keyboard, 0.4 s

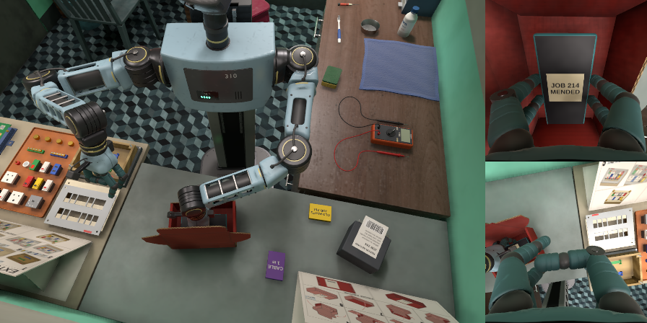R -397 753 337, -13 94 -32, -93 0 37, 0, tips 18 -30 131, 19 -21 84, -19 30 131, -19 -30 131. L -162 992 297, 0 100 0, -3 0 100, 68, tips 18 41 131, 19 -43 131, -19 -43 131, -19 41 131. Base. Camera 1834, -3 88 47, 100 3 0

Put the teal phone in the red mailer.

L> f15 x15
